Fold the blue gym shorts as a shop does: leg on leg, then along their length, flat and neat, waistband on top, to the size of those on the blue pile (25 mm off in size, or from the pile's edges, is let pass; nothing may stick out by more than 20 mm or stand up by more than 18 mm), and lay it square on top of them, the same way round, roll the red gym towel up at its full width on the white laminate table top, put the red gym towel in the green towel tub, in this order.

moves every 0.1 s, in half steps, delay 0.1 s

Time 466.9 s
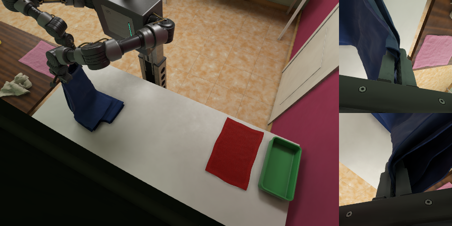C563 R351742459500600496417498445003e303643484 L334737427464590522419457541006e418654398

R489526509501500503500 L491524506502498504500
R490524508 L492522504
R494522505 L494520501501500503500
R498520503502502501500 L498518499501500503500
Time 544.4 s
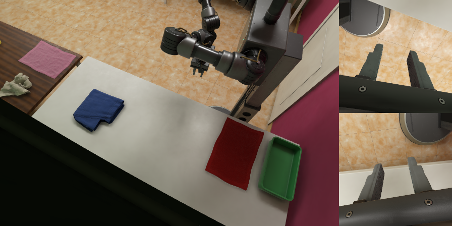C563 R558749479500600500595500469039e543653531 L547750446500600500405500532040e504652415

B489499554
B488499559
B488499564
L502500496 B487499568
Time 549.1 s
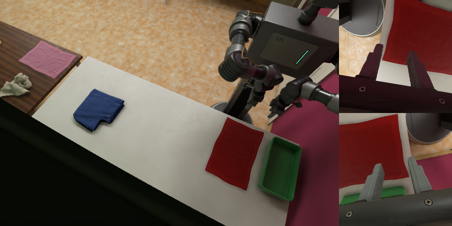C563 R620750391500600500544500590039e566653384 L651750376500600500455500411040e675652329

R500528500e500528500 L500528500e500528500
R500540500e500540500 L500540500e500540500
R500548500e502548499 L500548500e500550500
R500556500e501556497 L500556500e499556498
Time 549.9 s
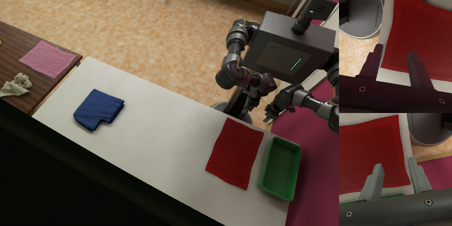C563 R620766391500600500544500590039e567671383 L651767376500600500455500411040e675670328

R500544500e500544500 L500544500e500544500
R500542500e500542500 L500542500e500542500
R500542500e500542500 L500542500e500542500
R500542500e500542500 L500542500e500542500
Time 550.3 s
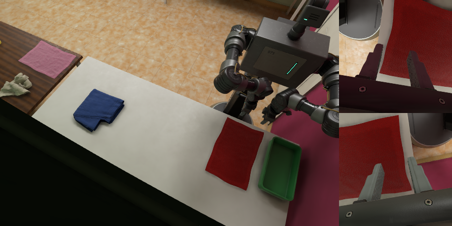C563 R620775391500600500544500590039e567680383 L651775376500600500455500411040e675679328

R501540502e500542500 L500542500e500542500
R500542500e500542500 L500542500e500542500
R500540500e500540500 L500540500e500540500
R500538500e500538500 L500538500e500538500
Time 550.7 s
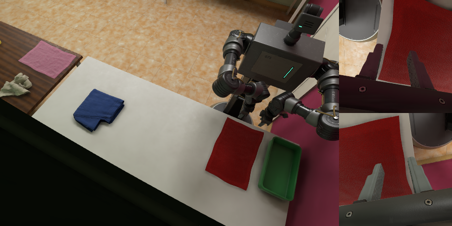C563 R620783391500600500544500590039e567686383 L651783376500600500455500411040e675685328

R500536500e500536500 L500536500e500536500
R501534502e500534500 L501532502e500534500
R501526502e499526503 L501524502e503524501
R500512500e499514503 L500512500
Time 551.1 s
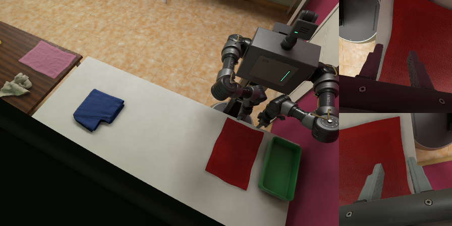C563 R620791391500600500544499590039e567695383 L651791376500600500455500411040e675694328

hold
hold
hold
hold
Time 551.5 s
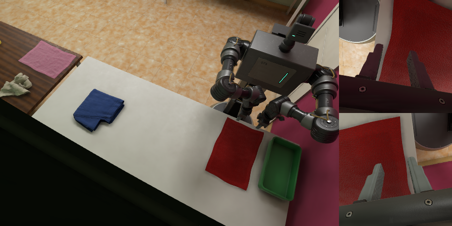C563 R620792391500600500544500590039e566695384 L651792376500600500455500411040e675694329

R505532502498500501496 L506532499498500501495
R510564506496500502491 L513564498498500501490
R513580507 L516580496498500501500
R513576504496502502500 L513576496496500502500
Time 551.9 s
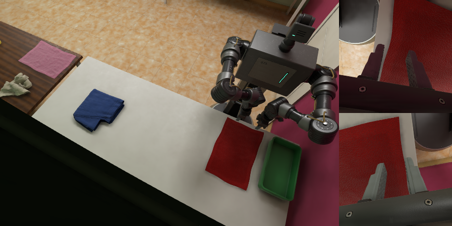C563 R621800392499600499544501590030e570705381 L653800376500600499455499411030e675705327

R508560503 L508560498
R504542504 L504542503
R499532503 L501530502
R501528502 L501528502
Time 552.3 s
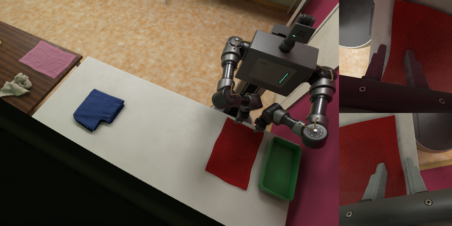C563 R623811392499600498545502589030e572715381 L654812376499600498455497411030e675715327

R500522500 L500522500
R500514500 L500516500
R500510500 L500510500
R500510500 L501510502
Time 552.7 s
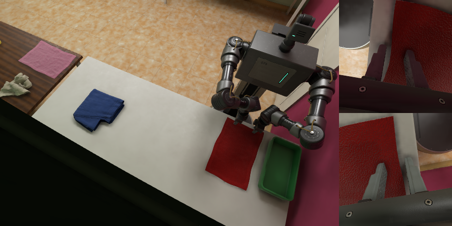C563 R623815392499600498545502589030e572717381 L654815375499600498455497411030e676718327

hold
hold
R498504501495500503497 L500506500495500503497
R498504501489500505493 L500506500489500505493
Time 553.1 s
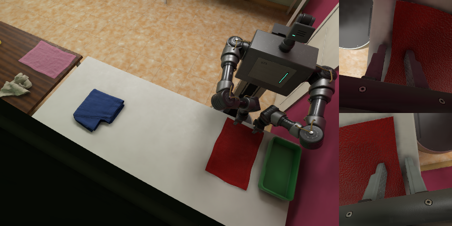C563 R623816392499600497545503589030e573718381 L654816376498600497455496411030e675719328

R501504502e526496494 L501504502
hold
R501504502500500500500
hold
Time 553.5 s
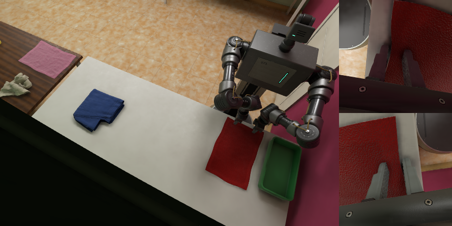C563 R623816392496600492545509589023e576717380 L654816375496600492455491411024e672720329

R501504502500498500495 L501504502500500500495
hold
R501502502502500499500
hold
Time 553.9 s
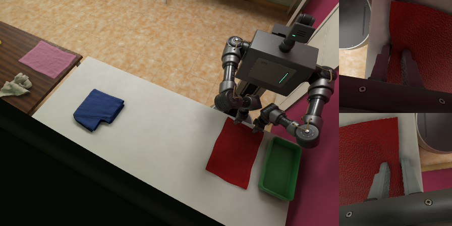C563 R623816392496600491544510589020e576717380 L654816375496600491455490411020e672720329

R500504500502500499496 L501504502502500499495
hold
hold
hold
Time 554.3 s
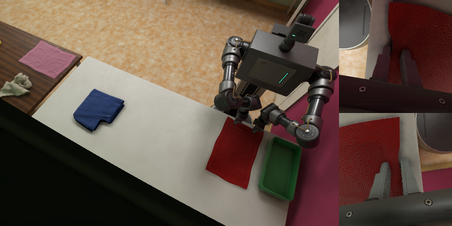C563 R623816392496600492545509589018e576717380 L654816375496600492455491411018e672720329

R501504502500500500493 L501504502502500499493
hold
R500504500
L499504498500500500493
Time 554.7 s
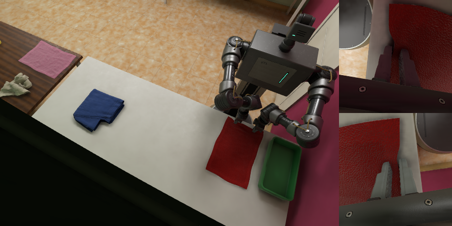C563 R623816393496600492545509589013e576717380 L654816376496600492455491411014e672720329

R499504498502500499496 L500504500500500500496
R499504498502500499496
R499504498500500500505
hold
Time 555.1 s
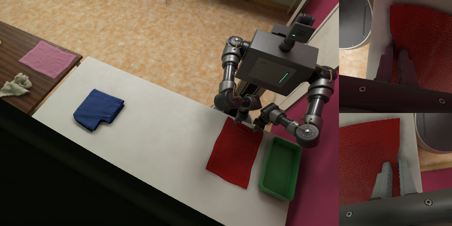C563 R623816393496600492545509589012e576717380 L654816376495600492455490411011e672720329

hold
hold
R499504498500500500492 L499504498502500499497
L499504498502500499497
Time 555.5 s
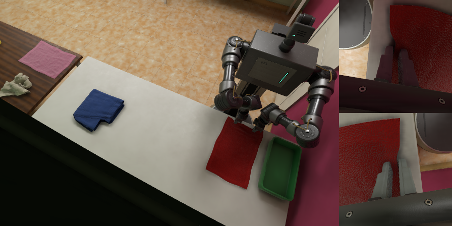C563 R623816393496600492545509589009e576717380 L654816376495600492455490411011e672720329

L501504497502500499497
hold
R499506498502500499500 L500506500501500497495
R499506498504500498500 L500504500503500496500e496494502
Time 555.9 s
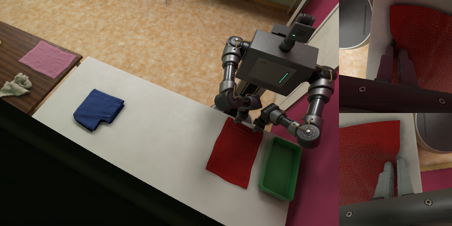C563 R623816393496600492545509589007e576717380 L654816376495600492455491411008e673720329

R499506498504500498500 Le501496497
hold
hold
hold
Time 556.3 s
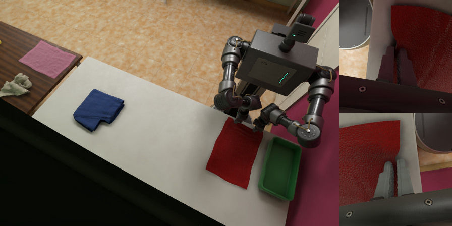C563 R623816393497600493545507589007e575717380 L654816376497600493455492411007e673718329

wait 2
R496494497513500494500 L501494497513500494500
R496482496525500487500 L499482494525500487500
R496478491530500485500 L497476490530500485500
R497480490527500487500 L496478491527500487500
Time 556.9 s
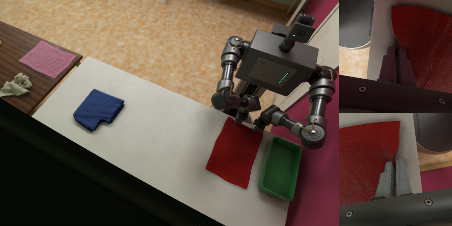C563 R623814392500600501545499589004e570716381 L654814375500600501455501411004e678716326

R496478491525500487500 L494478492525500487500
R496476491524500486500 L496478491525500487500
R493482486529500486490 L493482486527500487500
R491486482530500485500 L491488482530500485500
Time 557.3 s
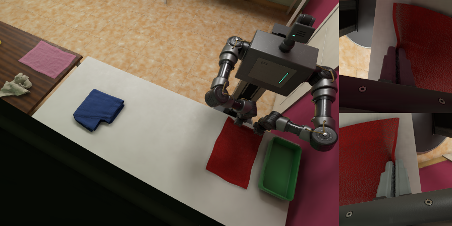C563 R622809390511597522543476587003e560714385 L653809373511597522456524413003e686713323

R490490480530500485500 L490490480530500485500
R491490482529500486500 L491488482529500486500
R495492489520500490500 L495492489520500490500
R498496496 L498496496
